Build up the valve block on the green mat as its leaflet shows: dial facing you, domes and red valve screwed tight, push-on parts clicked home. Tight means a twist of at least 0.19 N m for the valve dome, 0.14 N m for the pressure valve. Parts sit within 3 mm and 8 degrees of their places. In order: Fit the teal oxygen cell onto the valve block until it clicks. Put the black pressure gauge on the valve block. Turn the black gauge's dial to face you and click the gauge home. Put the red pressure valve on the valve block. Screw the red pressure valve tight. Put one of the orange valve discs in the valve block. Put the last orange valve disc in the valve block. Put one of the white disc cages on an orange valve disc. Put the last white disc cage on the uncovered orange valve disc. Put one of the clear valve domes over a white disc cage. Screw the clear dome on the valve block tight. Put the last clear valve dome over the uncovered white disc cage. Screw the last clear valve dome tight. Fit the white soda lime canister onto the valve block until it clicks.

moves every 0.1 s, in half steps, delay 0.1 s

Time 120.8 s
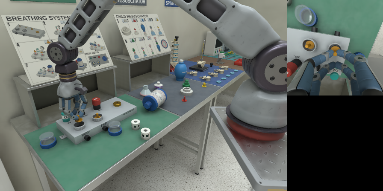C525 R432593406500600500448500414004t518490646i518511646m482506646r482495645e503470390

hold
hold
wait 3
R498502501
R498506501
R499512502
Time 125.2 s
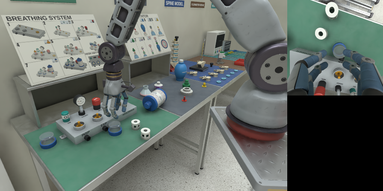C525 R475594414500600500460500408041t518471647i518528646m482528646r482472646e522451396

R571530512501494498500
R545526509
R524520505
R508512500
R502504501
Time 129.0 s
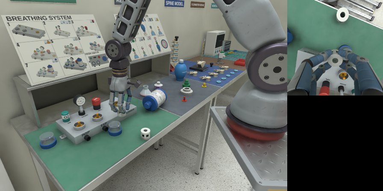C525 R475591419500600500464499407013t519485646i518515645m482517646r482483646e524450398

R405492506500502500500
R417508506
R436516505
R462518504
R481516501
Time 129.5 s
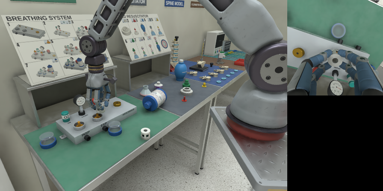C525 R453590420500600500464500407013t519486646i518515645m482517646r482483646e515459398

R494508500
hold
hold
hold
hold
Rt499508497i501490497m501487495r501512496
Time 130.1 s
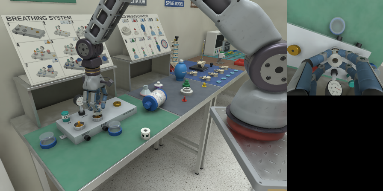C525 R450592421500600500464500407013t519486646i518515645m482517646r482483646e513461398

hold
hold
R500502500
R498508499
R498512499
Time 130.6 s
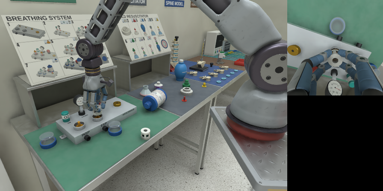C525 R450593421500600500464500407013t519485646i518515646m482517646r482483646e512461398

R498512499
R500510500
R500512500
R500512500
R500512500
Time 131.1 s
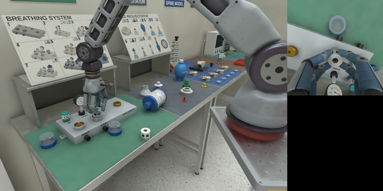C525 R450595420500600500464500407013t519485646i518515646m482517646r482483646e511463399

R500512500
R500514500
R500512500
R501512498
R501510498
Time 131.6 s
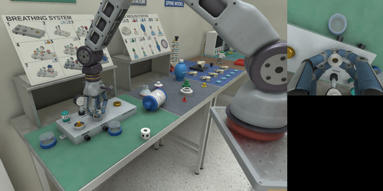C525 R450598421500600500464500407013t519485646i518515646m482517646r482483646e510465399

hold
R500500500
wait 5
Ri501491496m501488495r501511496
R502500501500498500500t500504498i501495498m501494498r501505498
R502500501500496500500t500499500i500500501m500500501r500500501
Ri500501500m500501500r500499500
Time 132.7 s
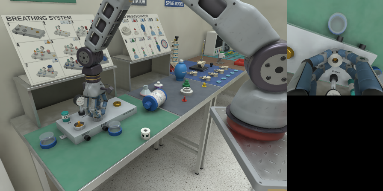C525 R450599420500600500464500407014t519485646i518515646m482517646r482483646e509465399

Rt500499500
Ri500501499m500501499r500499499
Rt500499500i500501500m500501500r500499500
Rt500494500i500506500m500505500r500494500
Rt500489500i500511500m500510500r500489500
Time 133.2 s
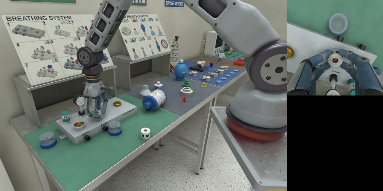C525 R450599421500600500465500406018t519483646i518517646m482519646r482481646e509465399

R500498500t500491500i500511500m500511500r500490500
R500488500500502500500i500506500m500505500r500495500
R504476499t500498500
R523466500t500498500i500501500
R546464505500498500500
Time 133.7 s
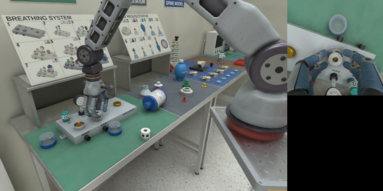C525 R451597420500600500464500407039t519473646i518528646m482529646r482471646e511464399

R573472506500494500500
R593490508500492500500
R599506509500492500500
R593514510500492500500
R569514505501494498500
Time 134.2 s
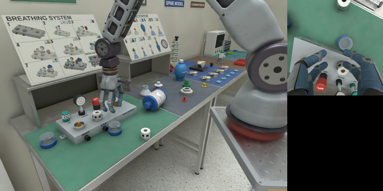C525 R470592422499600500469499405041t519471646i518528646m482529646r482471646e522453400

R545510502501496498500
R520508502
hold
hold
hold
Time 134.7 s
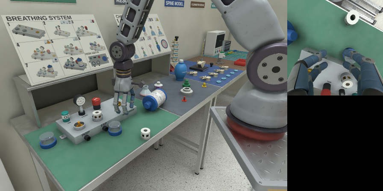C525 R480595423500600500472500404041t519471646i518528646m482529646r482471646e525451401

hold
hold
hold
R498500501
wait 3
B500500505
B500500519
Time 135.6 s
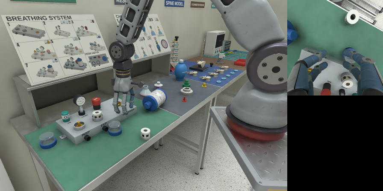C525 R480594423500600500472500404041t519471646i518528646m482529646r482471646e525451402

B500500537
B500500550
B500500552
B500500543
B500500525
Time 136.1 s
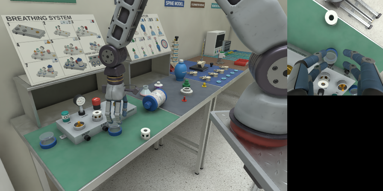C525 R474594398500600500487500401041t519471646i518528646m482529646r482471646e521451382

hold
hold
hold
hold
R502500501
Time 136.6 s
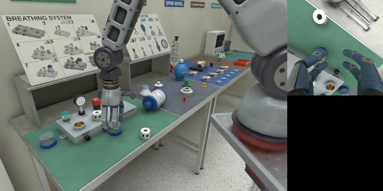C525 R473594394500600500489500401041t519471646i518528646m482529646r482471646e521451380

R512500503
R527500508500498500500
R552498513500496500500
R574498519500494500500
R590498521500492500500
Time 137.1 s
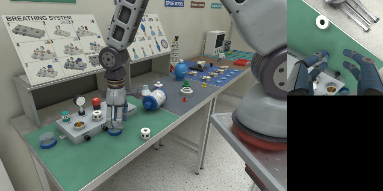C525 R479594395500600500490500400041t519471646i518528646m482529646r482471646e524449381

R593500524500492500500
R583504522500492500500
R566510517501494498500
R541512510
R520510504
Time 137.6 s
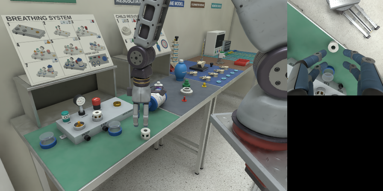C525 R500595401500600499497499400041t519471646i518528646m482529646r482471646e532444387

R506506502500498500500
hold
hold
hold
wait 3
R500508500
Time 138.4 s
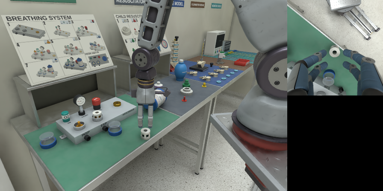C525 R503596401500600500498500400041t519471646i518528646m482529646r482471646e532444388

R500516500
R500530500502500501500
R501538502t500501500i500499500m500499500
R501542502t500504500i500496500m500496500r500504500
R501540502
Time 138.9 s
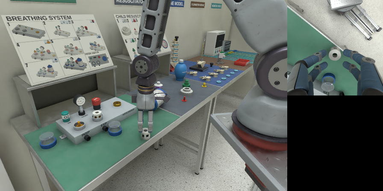C525 R503603401500600500498500400040t519472646i518528646m482528646r482471646e528448390

R500532500t500504500i500496500m500496500
R500520500t500504500i500496500m500496500r500504500
R500508500t500504501i500496501m500496501r500504501
Rt500504501i500496501m500496501
Rt500504500i500496500m500495500r500504500
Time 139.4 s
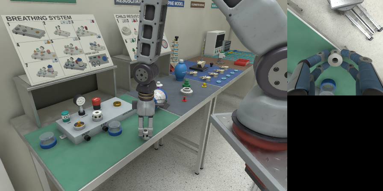C525 R503609402500600500498500400027t519478647i518522647m482522647r482477647e522454392

Rt500506500i500495500m500494500r500505500
Rt500506500i500495500m500494500r500505500
Rt500505500i500495500m500498500r500505500
Rt500502499i500498499m500497499r500502499
R500502500t499505497i500493497m500491496r500507497
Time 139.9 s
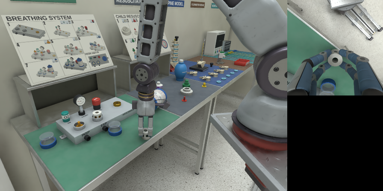C525 R503609402500600500498500400018t519484647i518518647m482518648r482482647e523453392

Rt499508496i500488495m500486494r500511495
Rt500510496i500486495m500485494r500513495
hold
Ri500488496
R498498499
